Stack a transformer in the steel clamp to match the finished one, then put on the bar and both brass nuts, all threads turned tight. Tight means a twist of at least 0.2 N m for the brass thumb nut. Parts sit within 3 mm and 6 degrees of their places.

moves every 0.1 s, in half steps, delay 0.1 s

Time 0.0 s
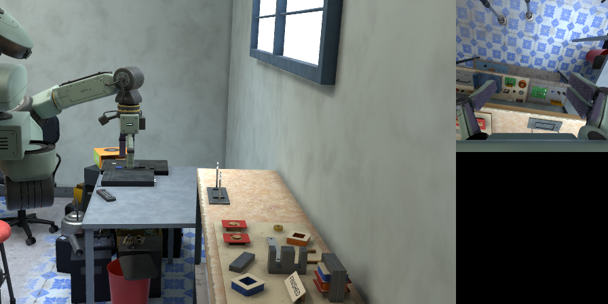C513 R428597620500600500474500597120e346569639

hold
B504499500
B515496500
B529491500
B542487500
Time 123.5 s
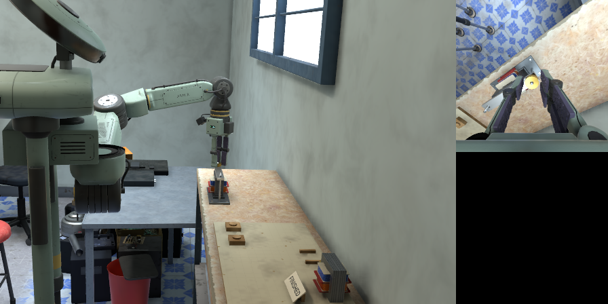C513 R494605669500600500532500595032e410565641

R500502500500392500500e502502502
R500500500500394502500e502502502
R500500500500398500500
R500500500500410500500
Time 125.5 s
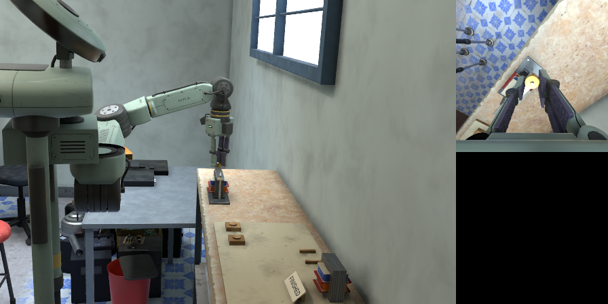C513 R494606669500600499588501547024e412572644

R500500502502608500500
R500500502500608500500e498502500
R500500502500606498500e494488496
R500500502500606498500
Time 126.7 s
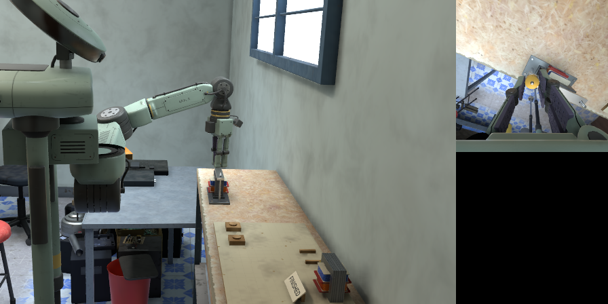C513 R494606669499600500552500414024e413575645

hold
R500500502500498500517
hold
hold
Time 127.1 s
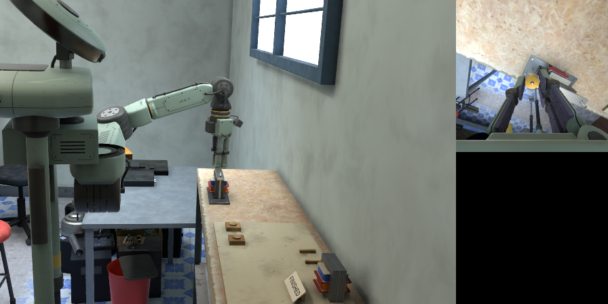C513 R494606670499600500552500415030e413575645

R500500500
hold
hold
R500492500
R500478500
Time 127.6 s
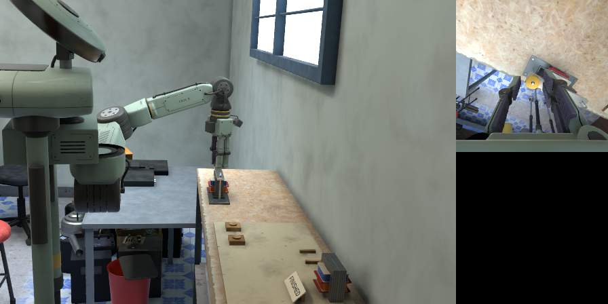C513 R494606670499600500552500415042e413574645

R502458494500498500510
R505440486500494500500e515466489
R512436471500490498500e517460487
R520446454500488500500e519466488
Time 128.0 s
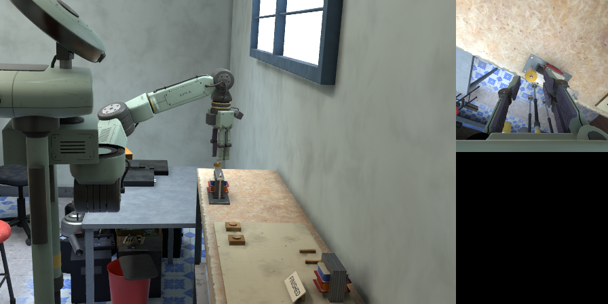C513 R495595667500600500555500416049e416568643

R529460436500486500500e521470490
R537472419500484500500e523474490
R542482407500482500500e525478490
R544494401498480500500e529482490
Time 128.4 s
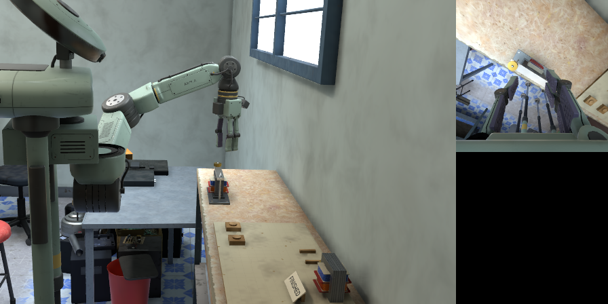C513 R501587652500600500564500423052e420562641

R547504398498480500500e531482491
R545512397498478500500e533484491
R542514401498478498500e535482489
R545514399498478498500e539482485
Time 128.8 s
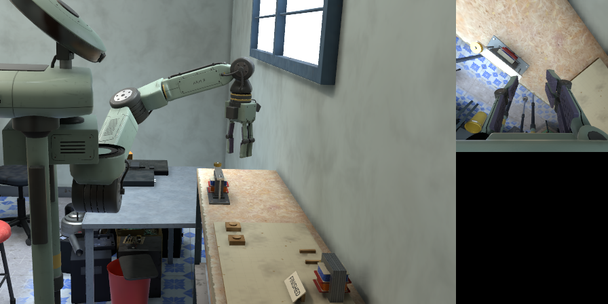C513 R511588630500600500575500434052e428558638

R545514397498478500500
R544514401498478500500e561506493
R544514403500478498500
R544516401500476498500e569508486
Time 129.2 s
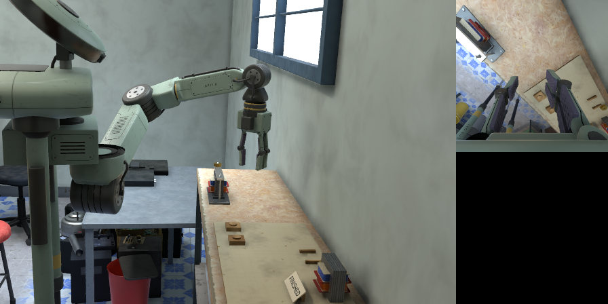C513 R522592605501600500587499450052e441557635

R545516397498476498500e576510480
R545516399498478498500e574506474
R542514401498478500500e579512471
R545514399498476500500e579510463
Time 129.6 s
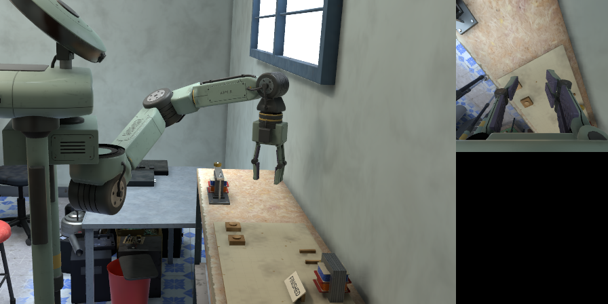C513 R531595586501600500593499464052e458558629

R544516401500476498500e574502456
R542514401500478498500e578512452
R545514399498478498500
R547516400498480498500
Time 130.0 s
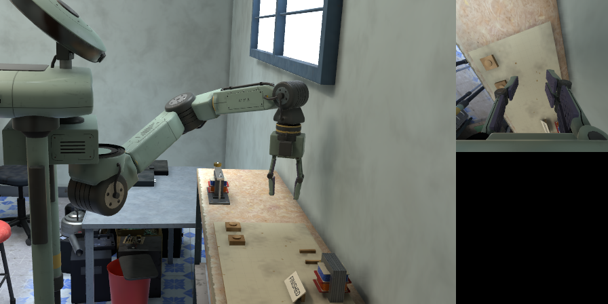C513 R541598563501600500598499481052e475560618

R542518403500480498500
R542522403500480498500e556498430
R542532409498482498500e550500432
R537542415498482498500e545510438
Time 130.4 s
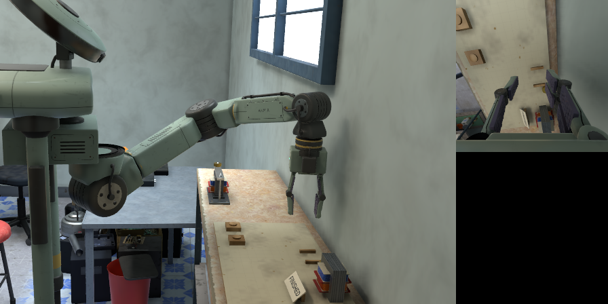C513 R551604539502600501600498498052e489560603

R530552430498484498500e540520451
R522556454498488498500e529522470
R514552473498492498500
R507536489500494500500
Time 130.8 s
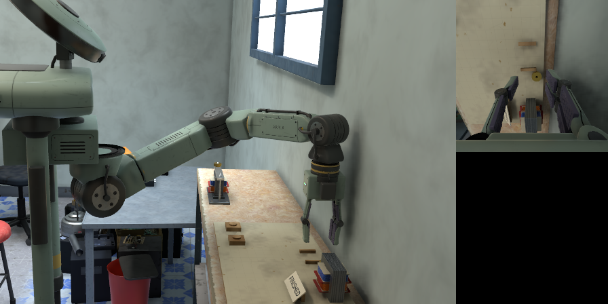C513 R556614528502600500600498507052e495565595

R502522498
R500512500
R500506502498500498500
hold
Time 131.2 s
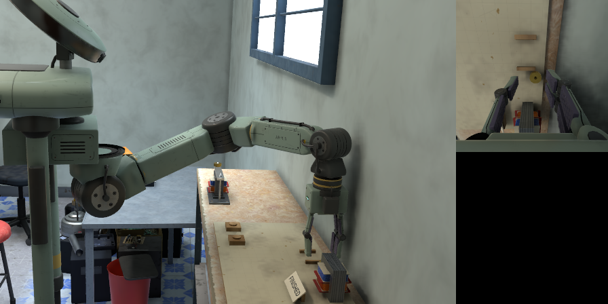C513 R557619527502600501600498509052e496567595

hold
hold
R500508496
R501516494
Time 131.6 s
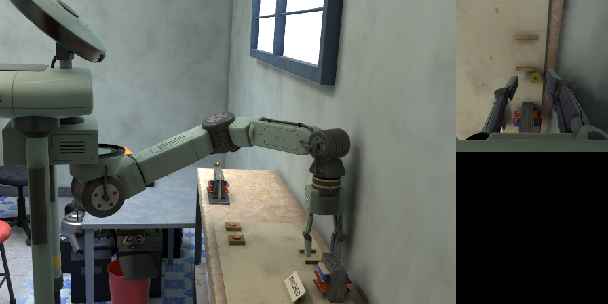C513 R557619527503600500600497509052e496567595

R500522496
R500524498
R500518500
R500512500500500500469e500498500
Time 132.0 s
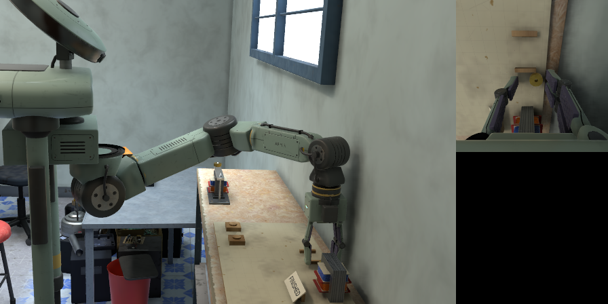C513 R557624526503600500600497509052e497569595

hold
hold
hold
hold
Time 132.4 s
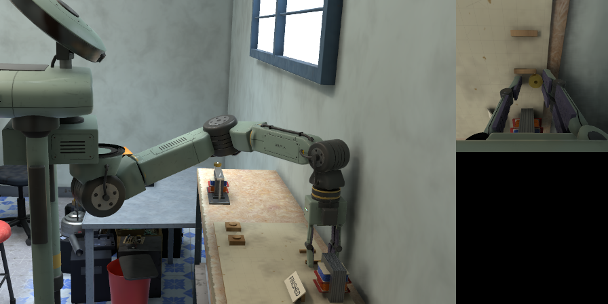C513 R557625526503600500600497509030e497569595

hold
R500498500
R500486500500498500500
R498468502500494500500
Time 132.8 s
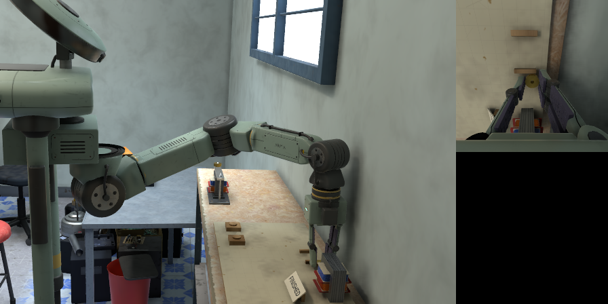C513 R557623526503600500600497509024e497568595

R493448509500478500500e496492502
R490434521500460500500e489488509
R483432539500448500500e476472520
R474438552500442500500e465468535
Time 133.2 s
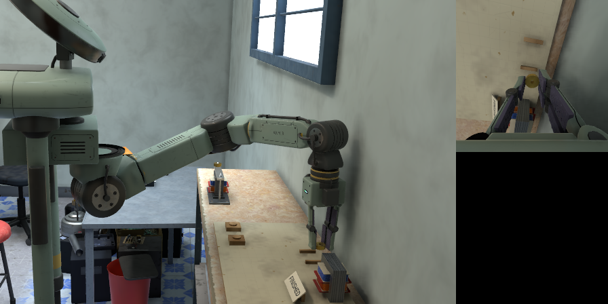C513 R553609532503600501591497540024e494564598

R462448567498434500500e462484551
R457454581498426502500
R455464586500422502500
R452470588500418502500e443490561
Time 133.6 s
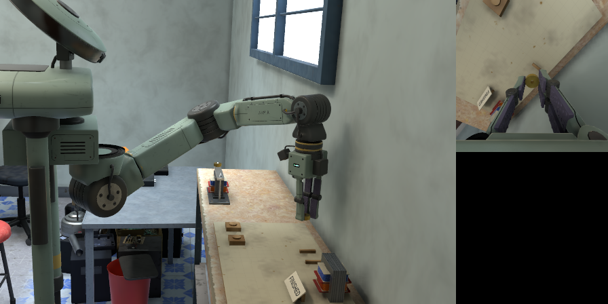C513 R545600548503600501561497579024e482560610

R450478592500416502500e436496563
R450484596500412502500e425486560
R448484596500410500500e421488556
R448484594500408500500e425502554
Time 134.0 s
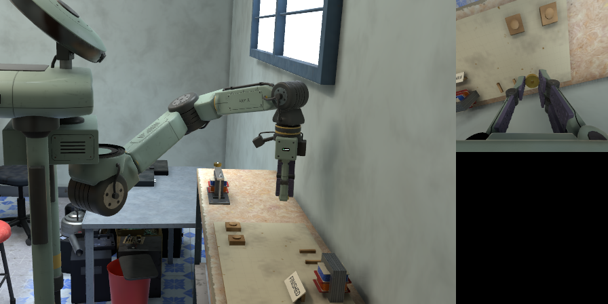C513 R533595571502600502492498600024e466558624

R450486594498410502500e422496544
R450486596498408502500e411482535
R450486592500410500500e415488529
R450486592500410500500e425504530
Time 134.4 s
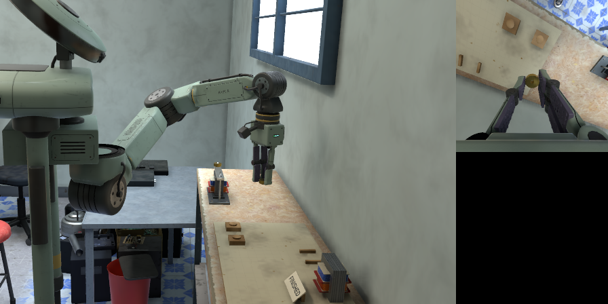C513 R522592591501600502430499571024e448556632

R450486596498408502500
R450486596498410502500
R450484592500416500500e429500514
R450486594502416500500e434514517
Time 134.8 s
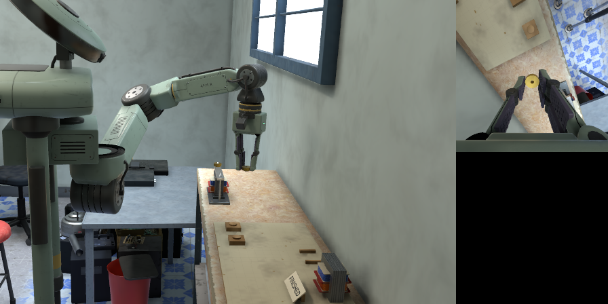C513 R512589609500600501402500520024e431557637

R450492594500418500500e442524517
R450498594500420500500e445526515
R454512588500428500500e449524512
R459526577500436502500
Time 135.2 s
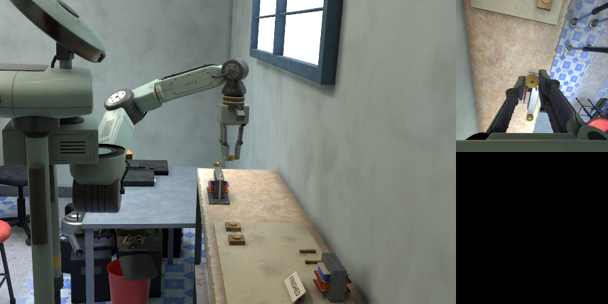C513 R500590632500600500410500456024e418562640

R471538556500450502500
R481544537500460500500
R491538517500474500500
R495526508500484500500
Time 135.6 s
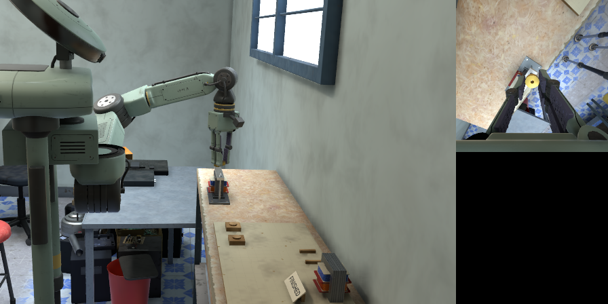C513 R496598639500600499424499435024e411565641

R500516500
R500508500
hold
hold
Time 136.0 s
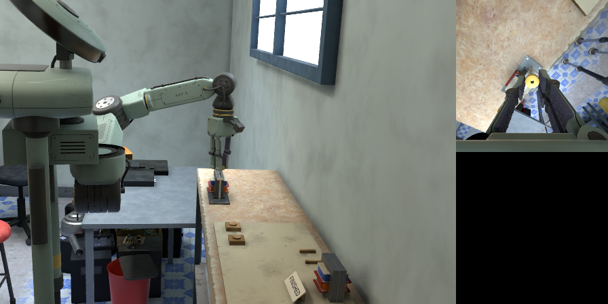C513 R496600639500600500426500433024e410566642

hold
R500500500
R502504500
R502506500
R500506500
R500504500
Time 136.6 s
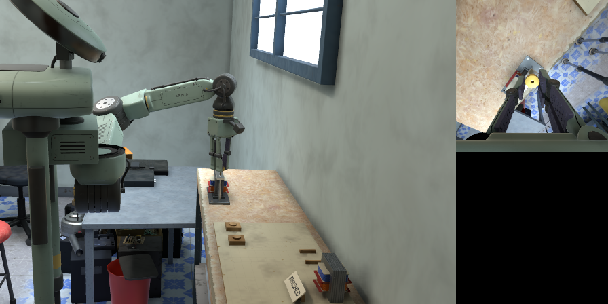C513 R496601639500600500426500433024e410567642

R500504502
R500506500
R500506500
R500506500
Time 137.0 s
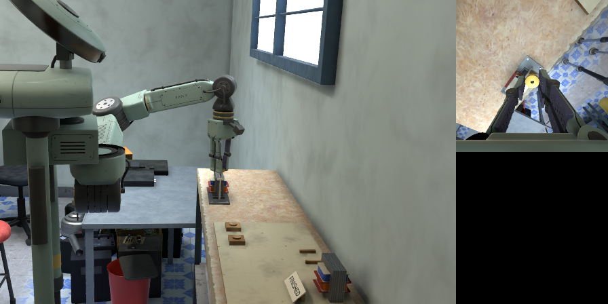C513 R496602639500600500426500433024e410567642

R500510500
R500510500
R500506500
R500506500
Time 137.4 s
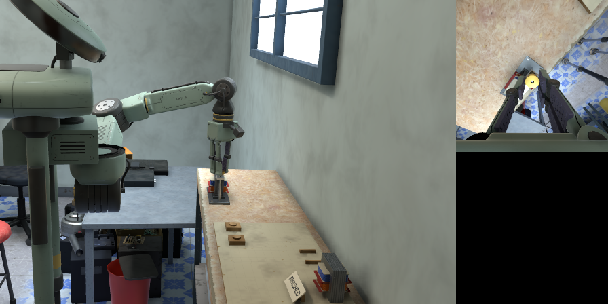C513 R496604639500600500426500433024e410568643

R500506500
R500504500
R500500500
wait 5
R500500500500506500507
R500500500500518500500
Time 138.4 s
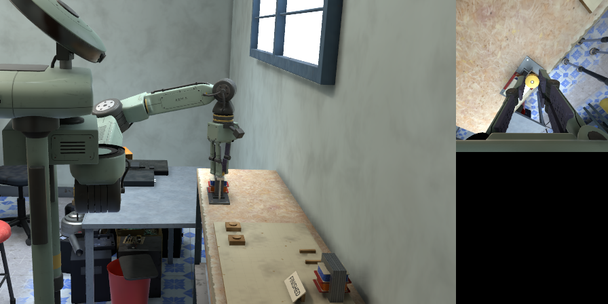C513 R497604639500600500426500433024e410569643

R500500500500540500500
R500500500500562500500e500500500
R500500500500584500500e498496498
R500500500500600500500e498500500
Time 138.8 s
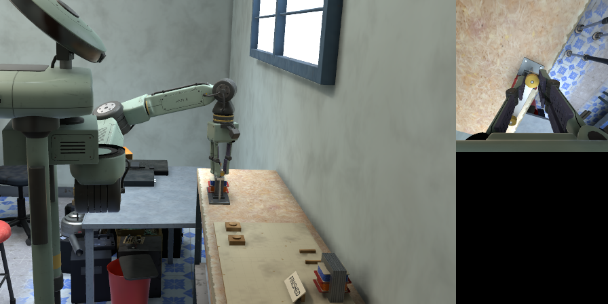C513 R497604639500600500407500464024e411570643

R500500500500608500500e500504502
R498500500500608500500e496494498
R498500500500610500500e498500500
R498500500500608500500e498500500
